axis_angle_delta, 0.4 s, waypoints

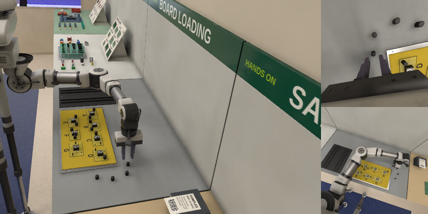R 676 -406 902, -1 1 -100, -100 0 1, 27. Base. Camera 439 -1419 1729, 30 82 -48, 95 -29 9

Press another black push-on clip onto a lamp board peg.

position: 0.3 -0.5 -0.4; rotation: -0.59 -0.81 0.02 0.4
base: 0.0 0.0 0.0
